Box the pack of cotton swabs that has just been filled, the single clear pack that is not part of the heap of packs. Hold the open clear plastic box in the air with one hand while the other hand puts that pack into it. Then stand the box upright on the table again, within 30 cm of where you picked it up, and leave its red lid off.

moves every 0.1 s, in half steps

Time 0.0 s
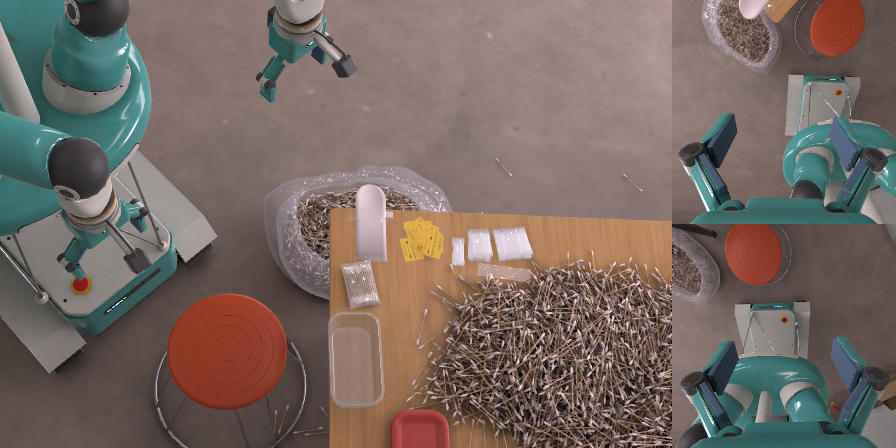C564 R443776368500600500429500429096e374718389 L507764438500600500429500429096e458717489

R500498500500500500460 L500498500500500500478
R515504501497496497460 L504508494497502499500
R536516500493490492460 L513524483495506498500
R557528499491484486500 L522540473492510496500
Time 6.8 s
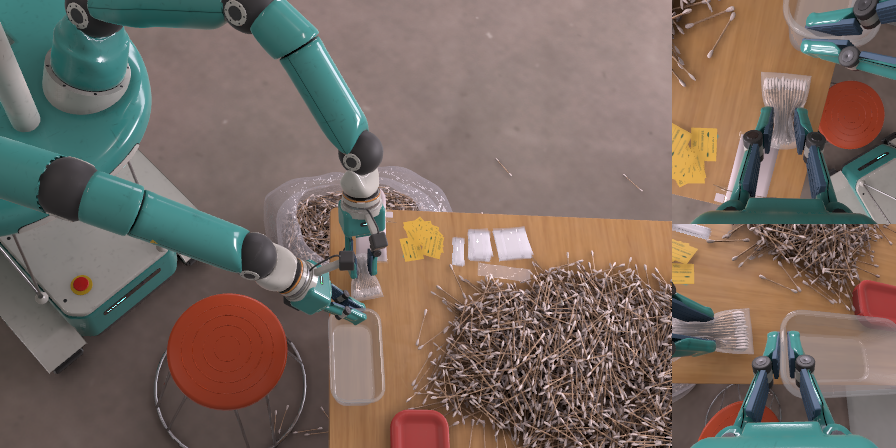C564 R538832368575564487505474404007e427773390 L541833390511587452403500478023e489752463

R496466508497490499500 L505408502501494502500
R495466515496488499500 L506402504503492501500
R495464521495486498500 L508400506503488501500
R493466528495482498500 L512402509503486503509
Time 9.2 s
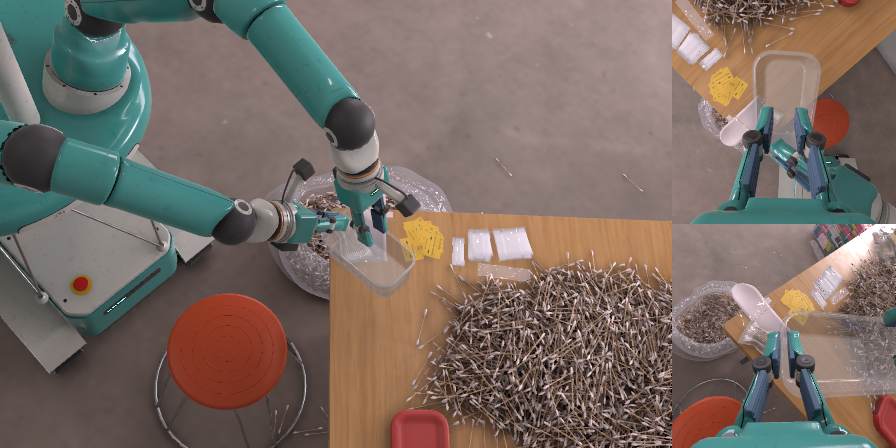C564 R528817403574559533564456437007e420754391 L541797390526594476430500428023e477740458

hold
hold
hold
R497496491 L494498525497508497540
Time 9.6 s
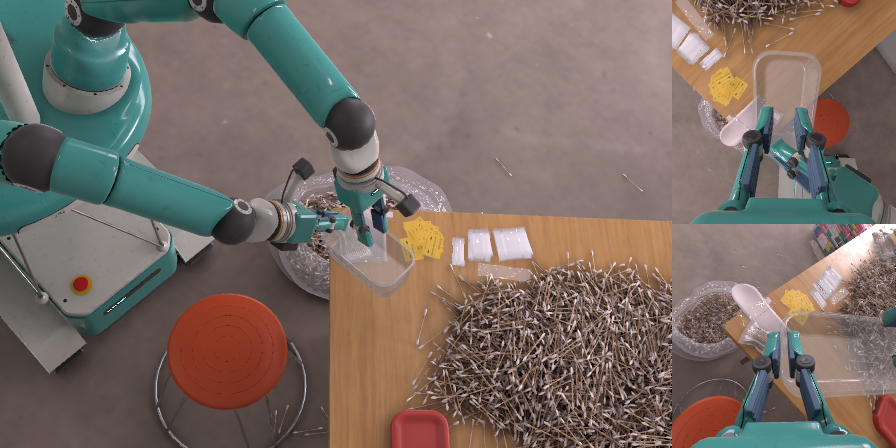C564 R528817403574559533564456437007e420753391 L541797390526594476430500428023e478740458

R494496479 L489498553494518496540
R492496473 L486502573490526495540
R492496471 L484516580490532495540
R491496469 L485540576490532495540
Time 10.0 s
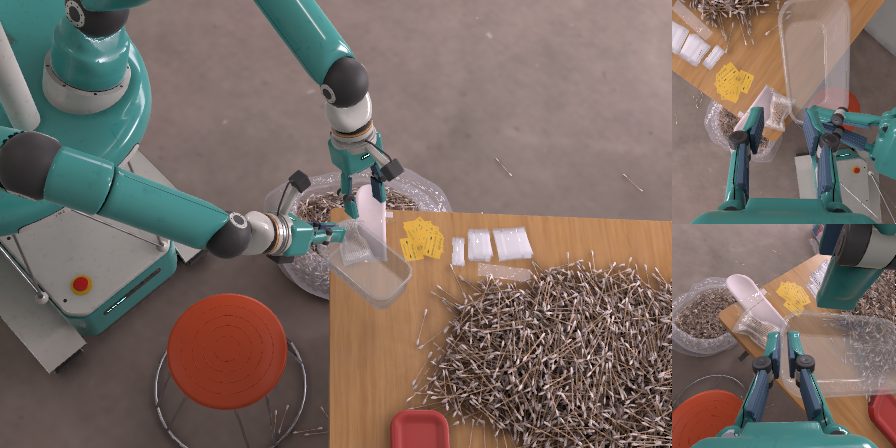C564 R526817396574559533564456437007e418754388 L538800406523590464416499445050e475730474

R491496469 L487562564492530494530
R492498471 L491578546492526494500
R492498473 L494584525494520496500
R493496475 L498578511497514499500
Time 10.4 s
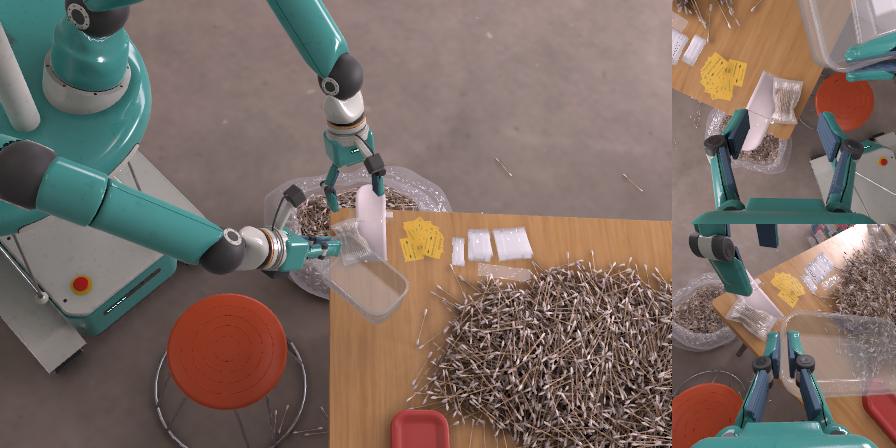C564 R525817390574559533564456437007e417754385 L536818414519587455408500461073e477731482

R494496479 L499568503497510499500
R493498481 L498556501497506499500
R495498485 L498542501499504498500
R497496492 L499522503
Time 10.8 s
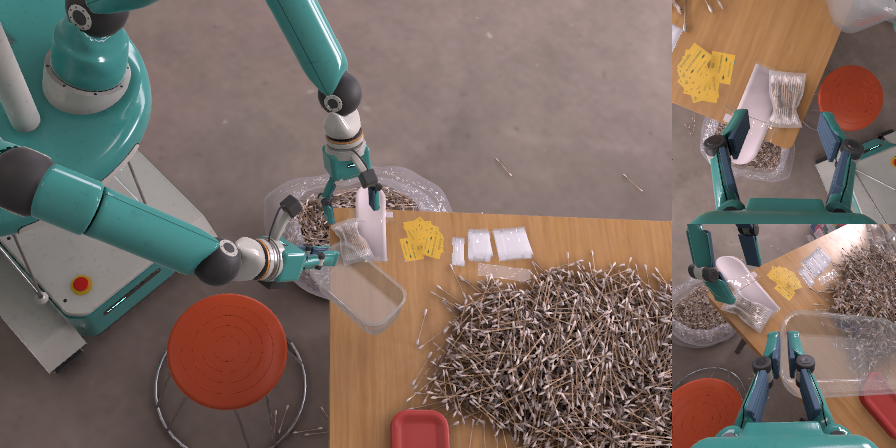C564 R524817386574559533564456437007e416755383 L536830415518587453406500465073e483736481

R499496498
hold
hold
L504502482500508500500
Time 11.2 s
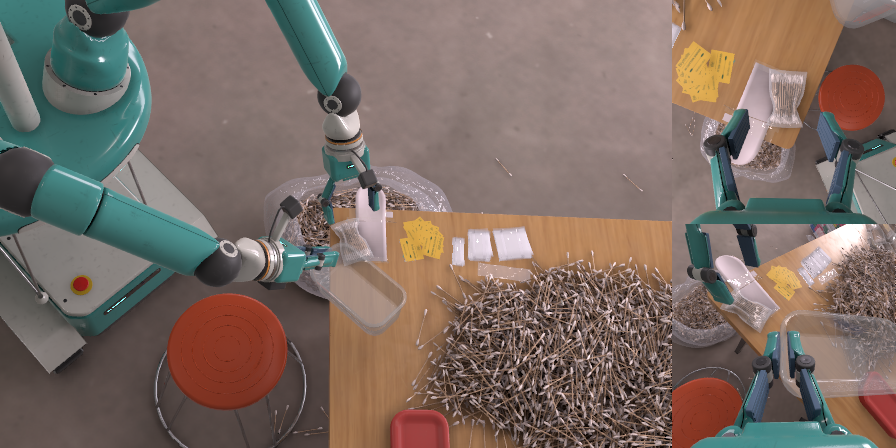C564 R524817386574559533564456437007e416755383 L536830415518587453406500465073e483737481

L507512468500512500500
L506530475500508500500
L502542489500504500500
L501542497
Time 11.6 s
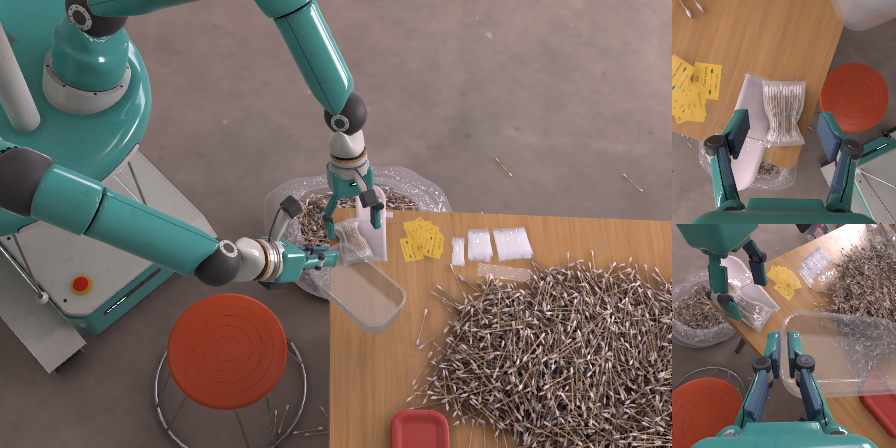C564 R524817386574559533564456437007e416755383 L537837410514587452404500471073e487742476

L500536500
L499524503
L498516501
L498506501
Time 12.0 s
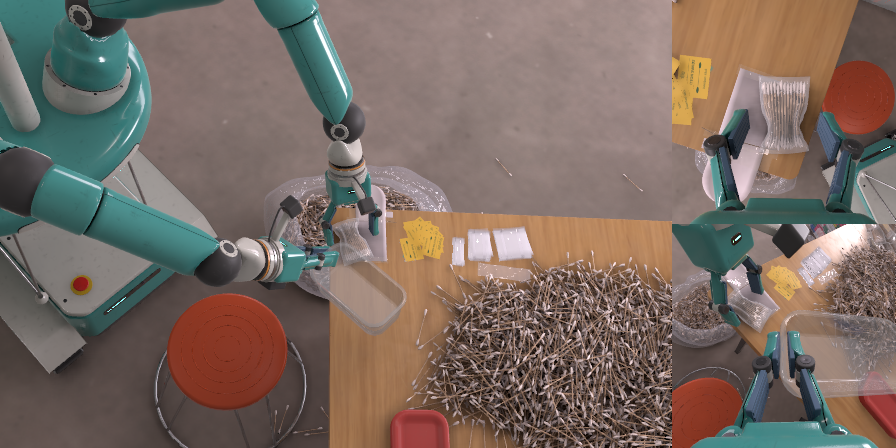C564 R524817386574559533564456437007e416755383 L537844409514587452404500471073e489746475

L499500503
hold
L500496500498500501460
L500498500500500500460
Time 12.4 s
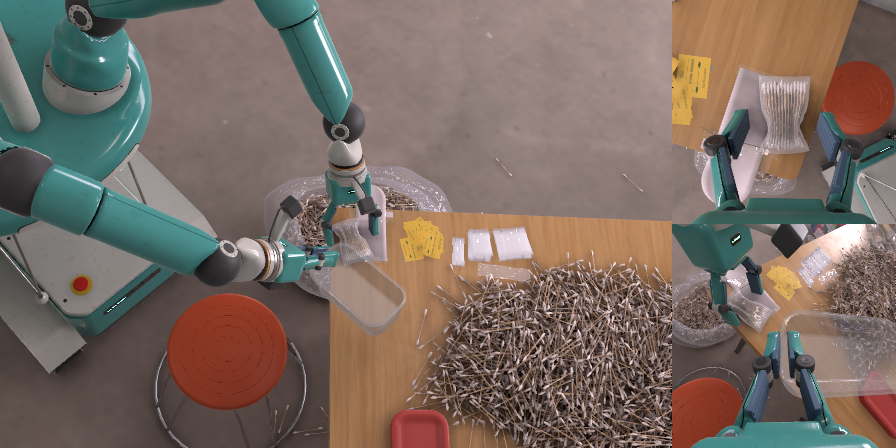C564 R524817386574559533564456437007e416755383 L537844410514586452404500471073e489746475

L498498501500500500460
L498496501500500500460
L498496501500500500469
L500496500
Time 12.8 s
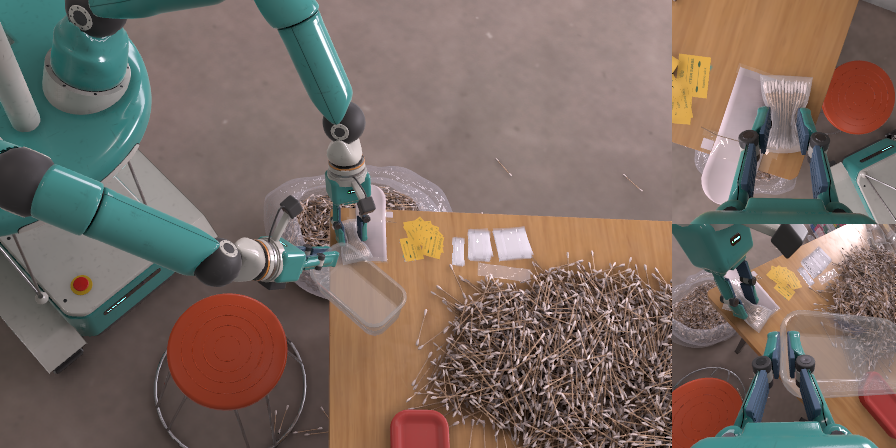C564 R524817386574559533564456437007e416755383 L537844410514587452404500471025e489746475

hold
hold
L498498501500500500494
hold
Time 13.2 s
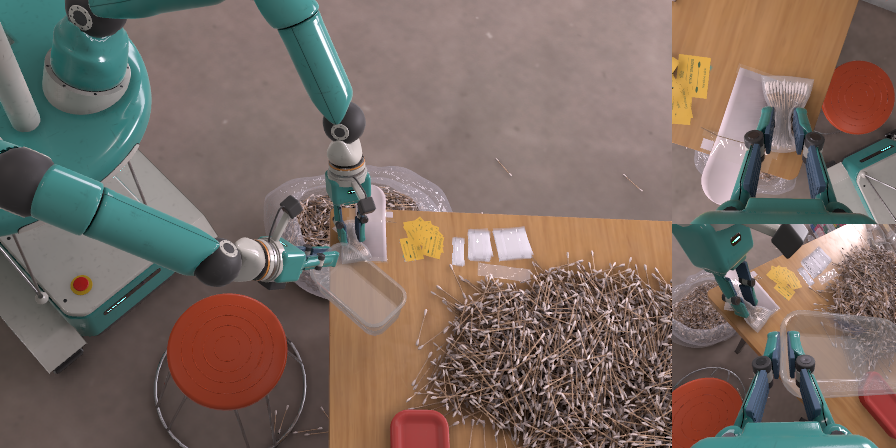C564 R524817386574559533564456437007e416755383 L537844410514587452404500471020e489746475

hold
L500498500500500500497
hold
hold
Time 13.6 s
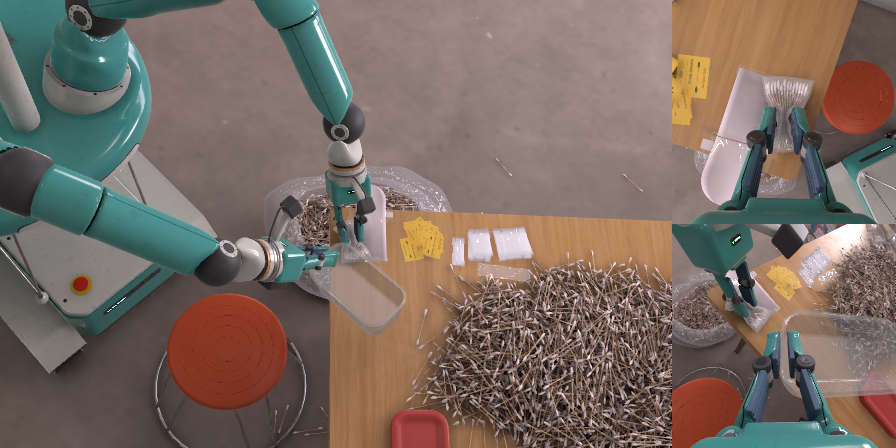C564 R524817386574559533564456437007e416755383 L537844409514587452404500471017e489746475

hold
hold
hold
hold
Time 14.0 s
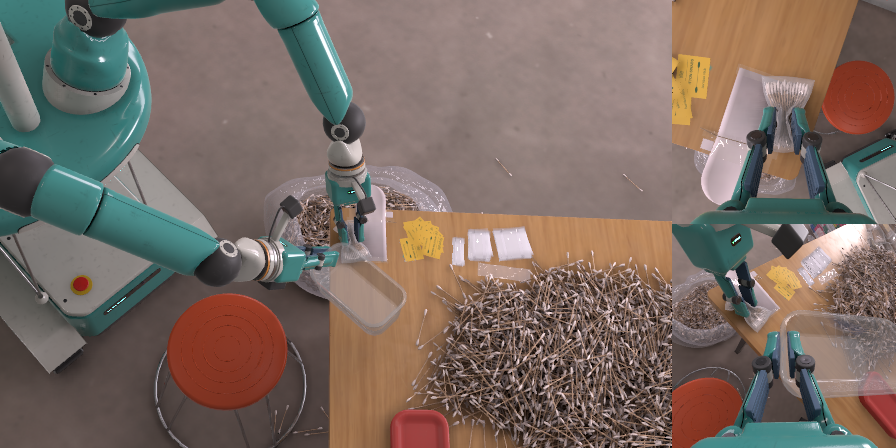C564 R524817386574559533564456437007e416755383 L537844409514587452404500471017e489746475

L501494502
L501476502
L502454499500498500500
R499496503 L504434499502496499500
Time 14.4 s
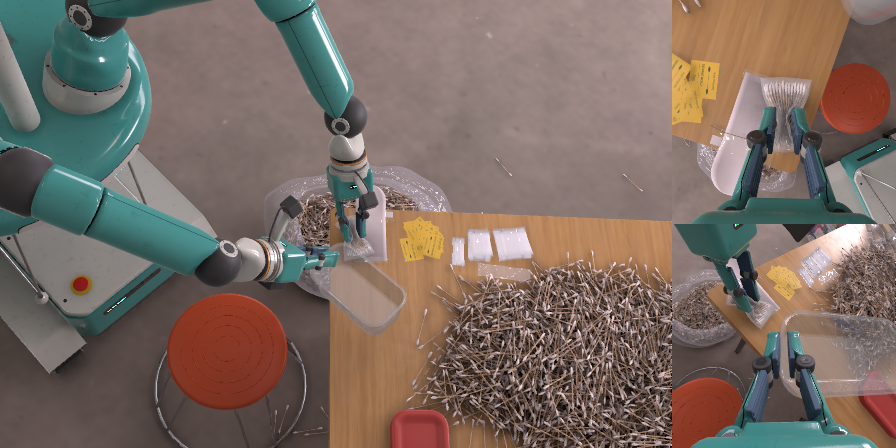C564 R524817386574559533564456437007e416755383 L538839410514587452405500470017e488744476

R500498506 L508422497503494501500
R501500510501500502500 L517412494503490503500
R502502512 L524408491506486504500
R504504518501502502500 L531408487508482504500
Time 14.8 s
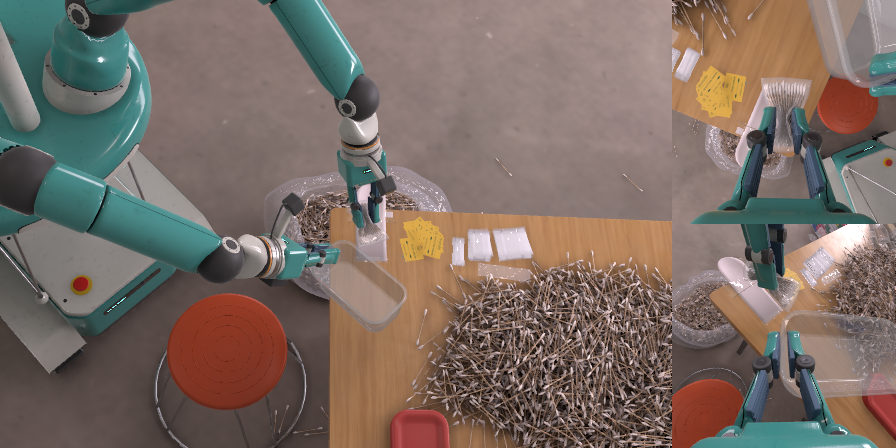C564 R524817388573560533564457437007e417755383 L541821408516588456407499463017e483737476

R504506524 L535414479508478504500
R506508528501502502500 L533426469510474505500
R506510530501504504500 L528438458511472507500
R507508531 L511456447511470507500
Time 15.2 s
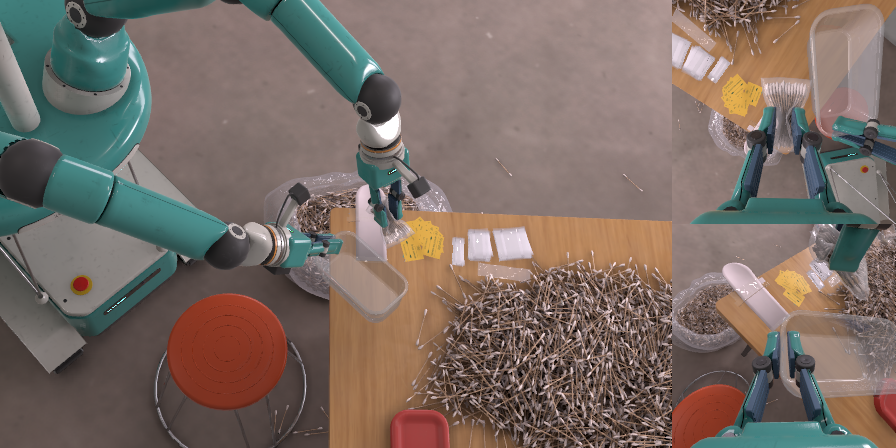C564 R526820394572561532564459435007e418755386 L549803400520593468417499444017e483740467

R507506531501502502500 L492474441510472505500
R506502523501502502500 L477488442508480504500
R504500518 L469496449505486502500
R503498514 L467500461503490501500
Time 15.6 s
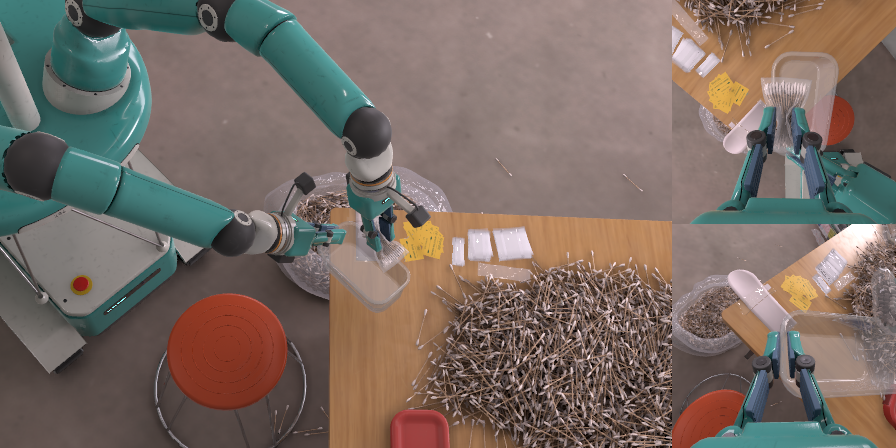C564 R527821399572562531563460434007e420756389 L545802389521595476426500433017e481746454

R501496508500500500500 L470500470503492501500
L484498485
R499496503 L494498496
R499496503500500500500
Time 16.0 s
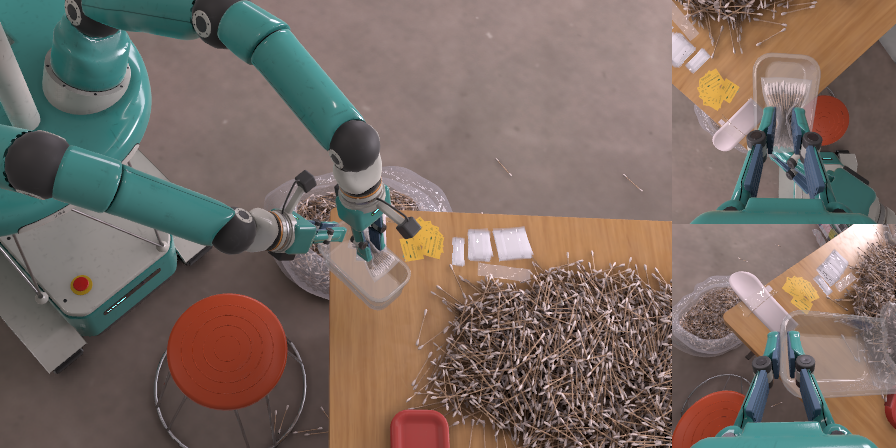C564 R527821400572562531564460434007e420756390 L540802385522595478428500430017e479747451

hold
R500496500
hold
hold
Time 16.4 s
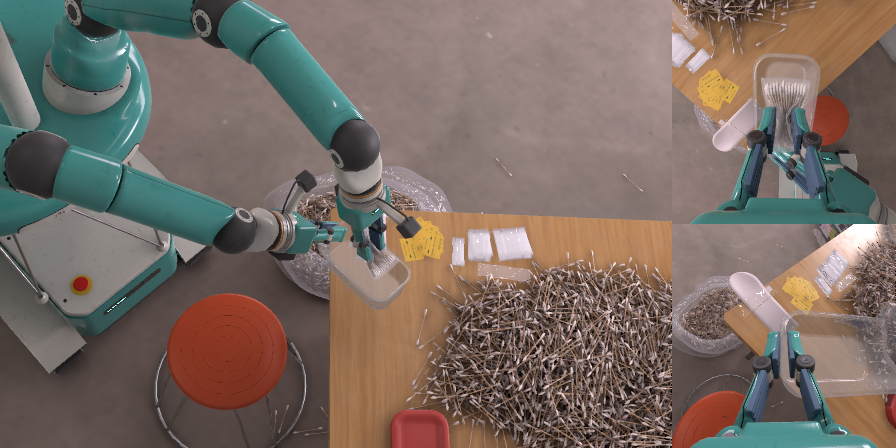C564 R527821400572562532564461434007e420756390 L541802385522595478428500430017e479747451

hold
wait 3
L501518497
L502540495500502500500
L504554494
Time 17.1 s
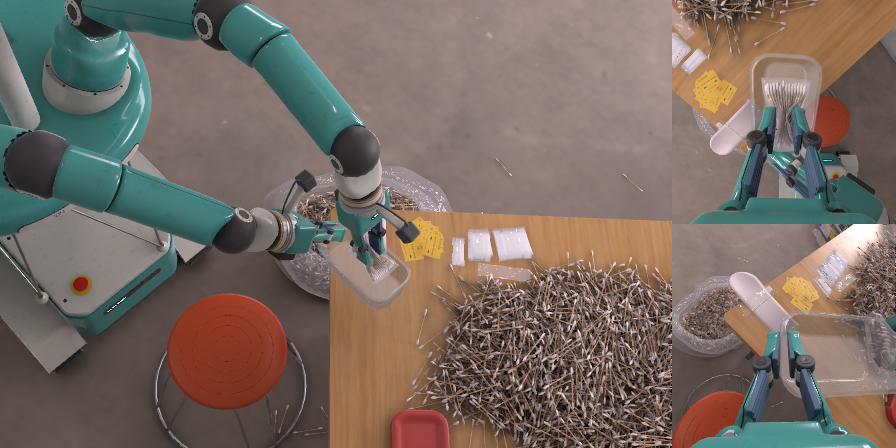C564 R527821400572562532564461434007e420756390 L541805385522595478428500430017e480748451

L504552494
L502548495
L503540497
L504530499
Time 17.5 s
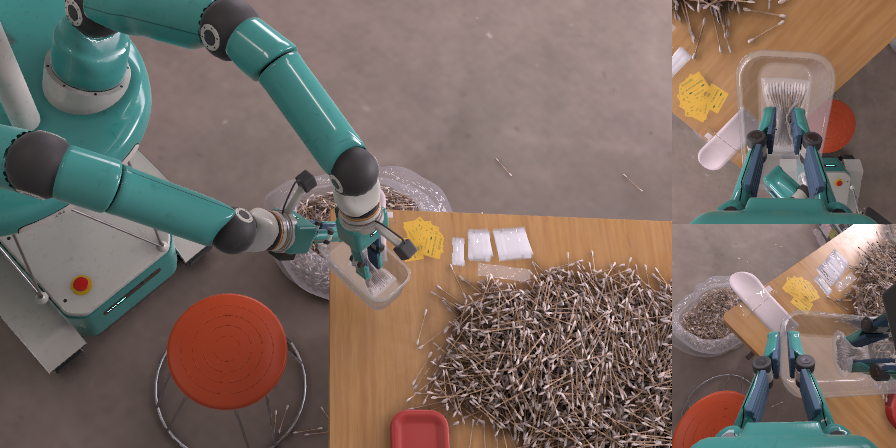C564 R527821400572562532564461434007e420756390 L542818383521595478428500431017e482752449

L502520499500502500520
L500508500
hold
hold
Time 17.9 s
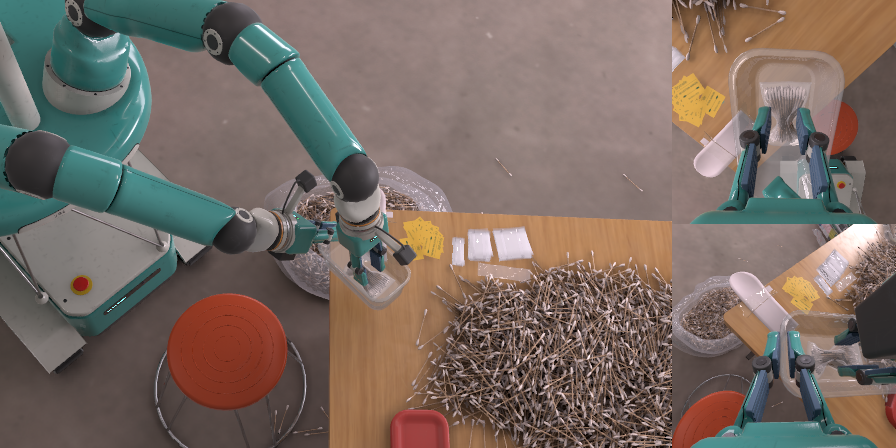C564 R527821400572562532564461434007e420756390 L542822383521595478427500432028e483754449

hold
hold
hold
hold
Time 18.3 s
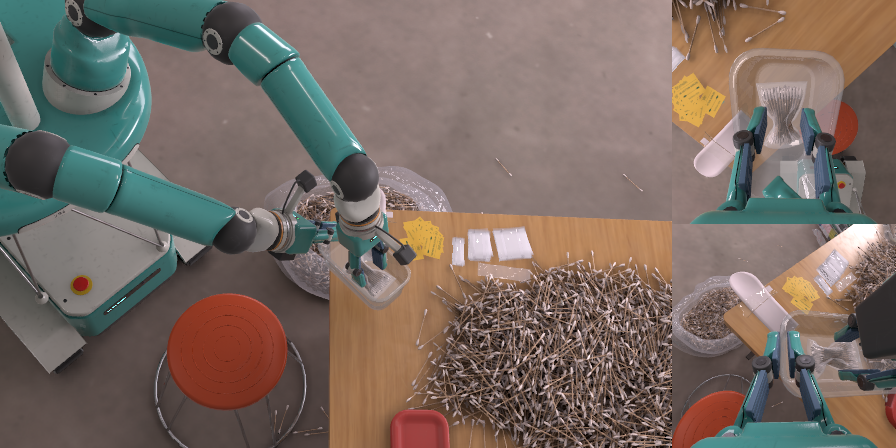C564 R527821400572562532564461434007e420756390 L542821383521595478427500432037e483754449

L497466503
L494434508500500500533
L494416519
R499496498500502500500 L497418533
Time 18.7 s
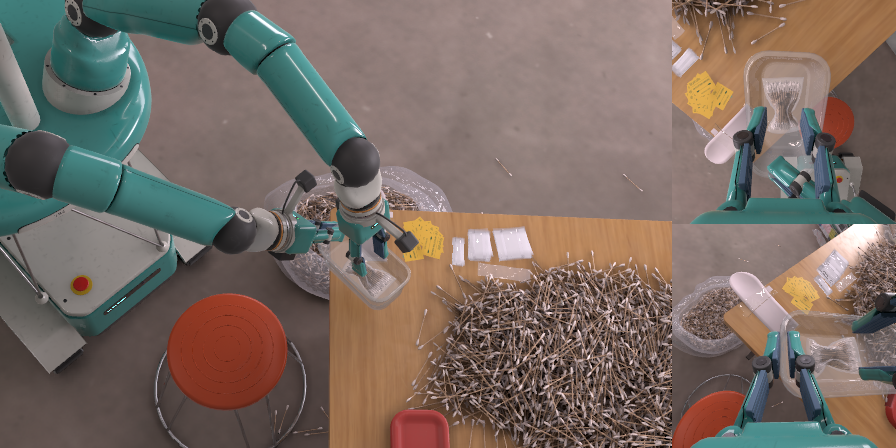C564 R527821400572562532564461434007e420756390 L542810385521595478427500432037e481749451

R503498486500510500500 L506440551
R508498469503520501500 L514466567
R512498455505528502500 L516482569
R513500448505532502500 L513488561
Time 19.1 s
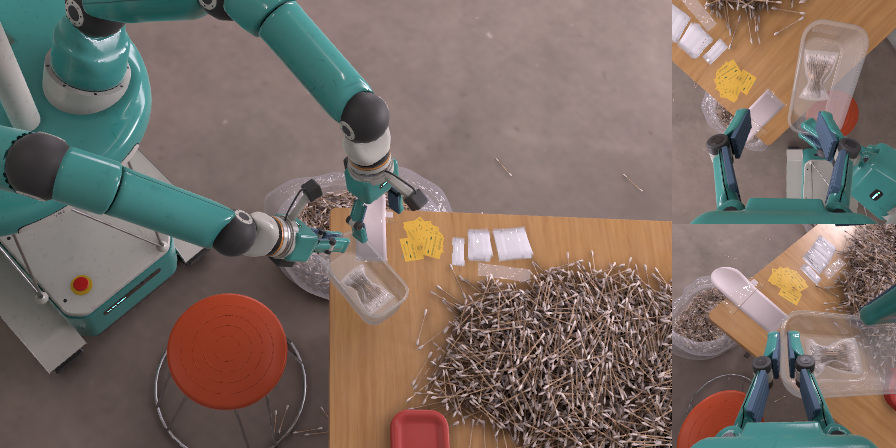C564 R529822395574563525557463427007e420756389 L544802396521595478427500432070e480741461

R515498446504536501500 L512492551
R516498443504536501500 L510492541
R516500443505536502500 L504494522
R516500443505536502500 L500496506
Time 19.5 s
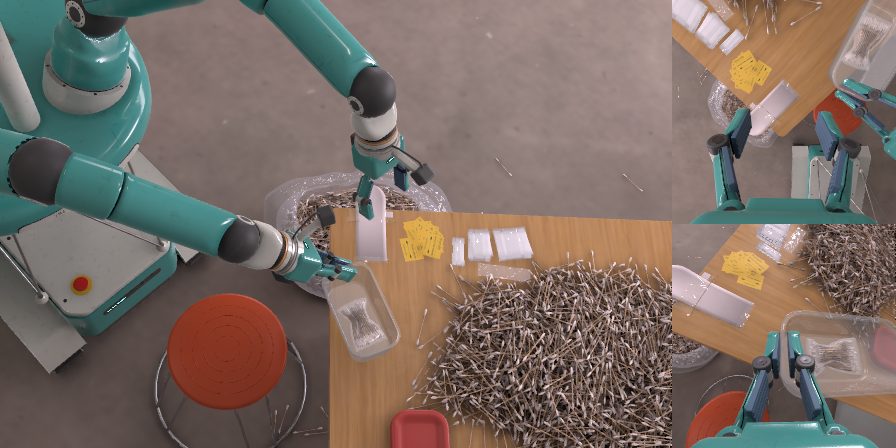C564 R532823381577563506533468411007e421759389 L546800407521595477427500432070e480738467

R515498446505536502500
R513504448505534502500
R511518454504530501500
R508534463504524501500
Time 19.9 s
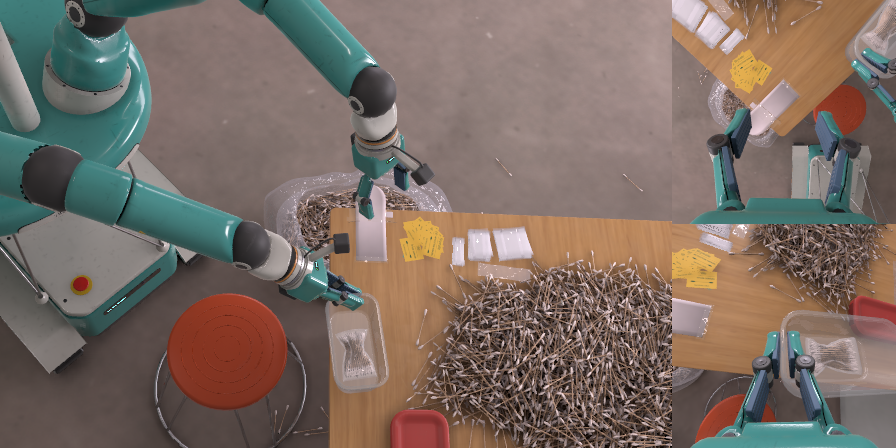C564 R535824371576565491513472405007e424765389 L546800407521595478427500432070e480738467

R505542479503516501500
R501542491
R501532497
R499520498
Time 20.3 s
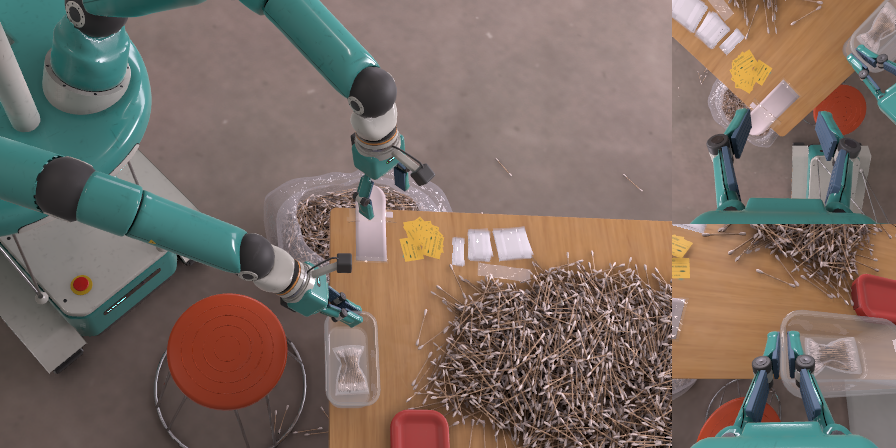C564 R536834366574565485504474404007e427772389 L546800407521595478427500432070e480738467

R498508501
R499500503500502500523
hold
hold
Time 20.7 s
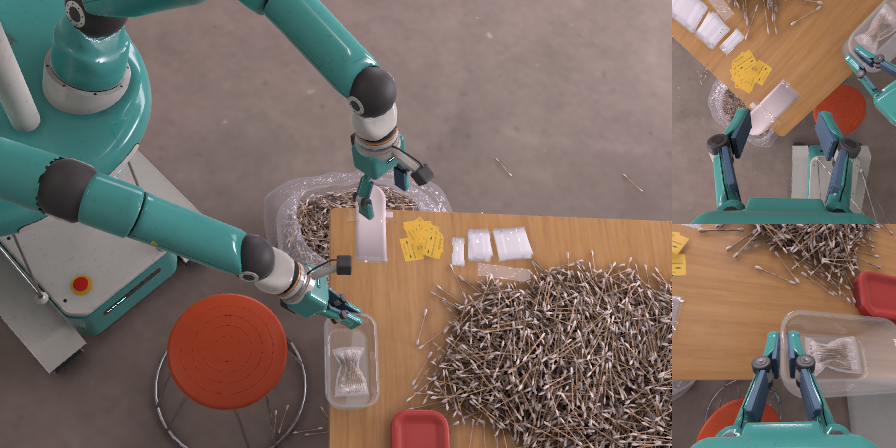C564 R536835366574565484503473404008e427773389 L546800407521595478427500432070e480738467

hold
hold
hold
hold
hold
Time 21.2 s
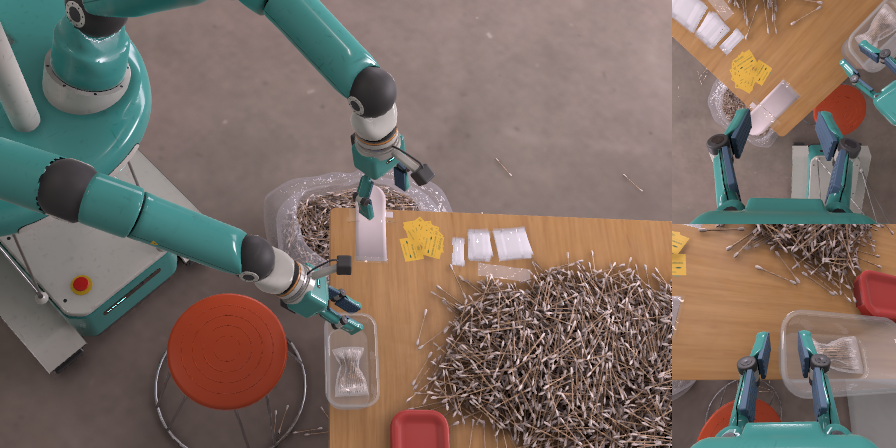C564 R536836367574566484503474404030e427773389 L546800407521595478427500432070e480738467

R499478503500500500504
R497456503
R487440500
R475438494
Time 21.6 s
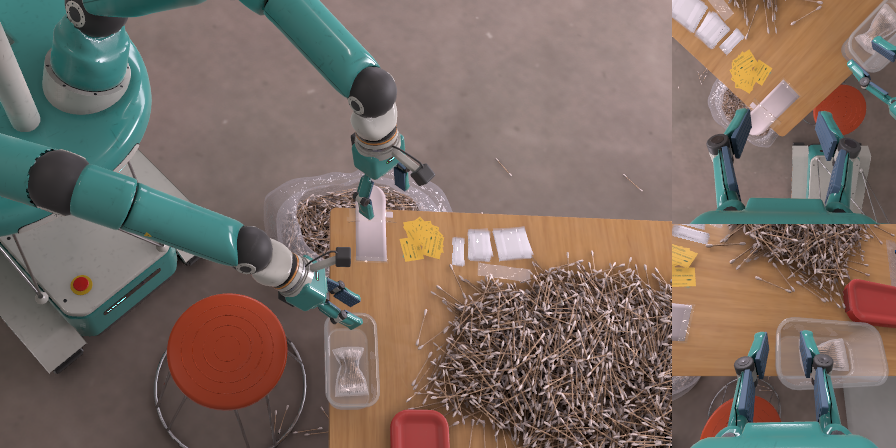C564 R535828367574565484503474404034e425767389 L546800407521595478427500432070e480738467

R462446488
R452456483500500500536
R451464482
R456470484
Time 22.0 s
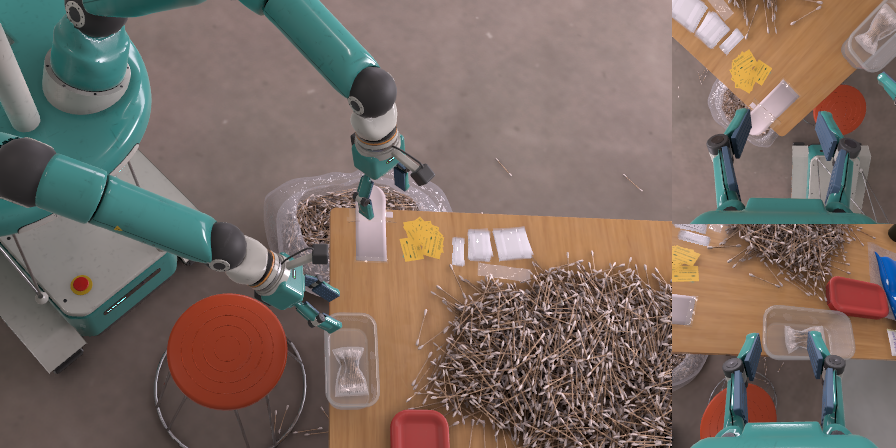C564 R525817363574565484503473404057e417753386 L546800407521595478427500432070e480738467

R464476489
R471480491
R483488493
R493494498
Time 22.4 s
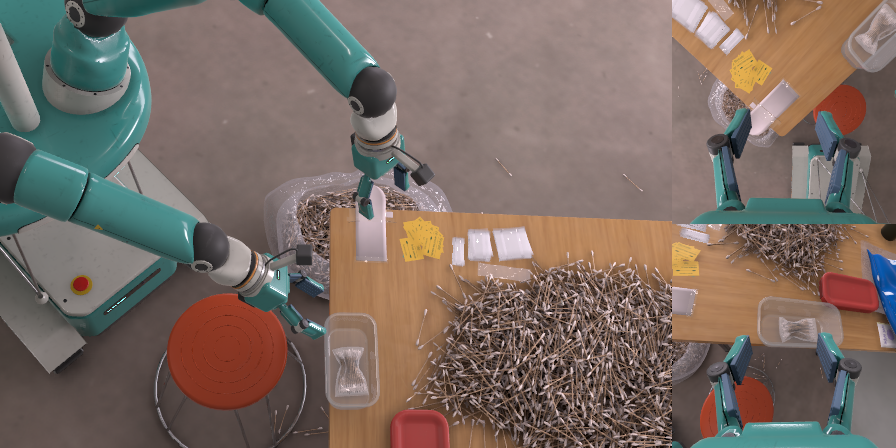C564 R519814361574565484503474404070e412748384 L546800407521595478427500432070e480738467

hold
hold
hold
hold
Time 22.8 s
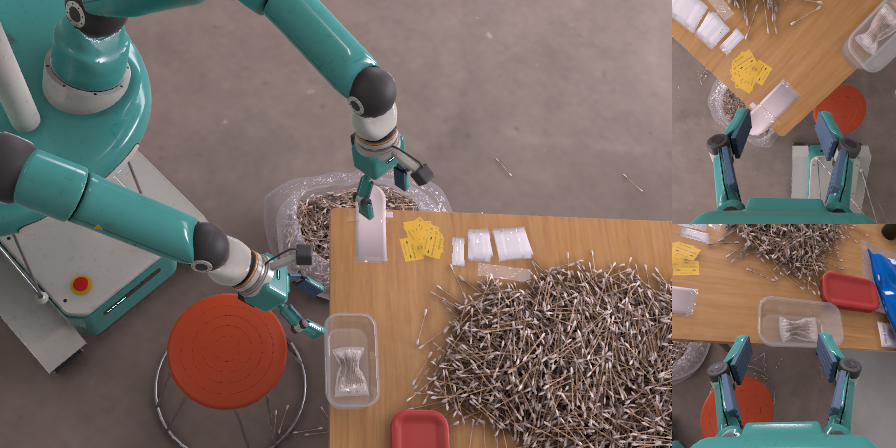C564 R519814361574565484503474404070e412747384 L546800407521595478427500432070e480738467

hold
hold
hold
hold
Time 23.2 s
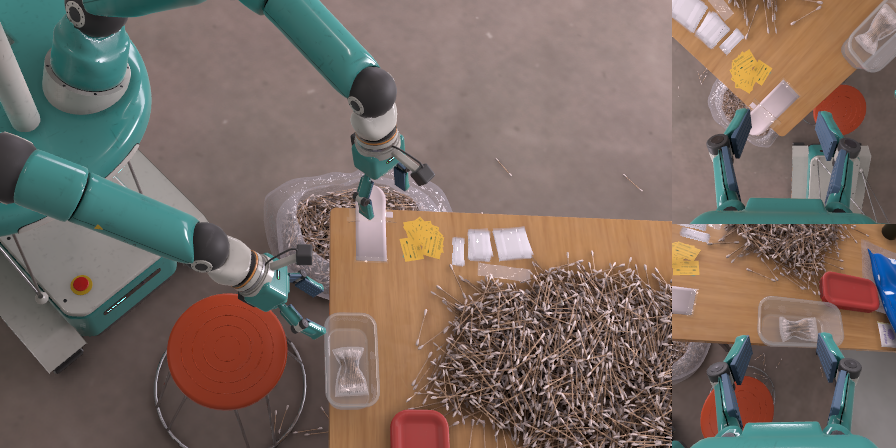C564 R519814361574565484503474404070e412747384 L546800407521595478427500432070e480738467

done
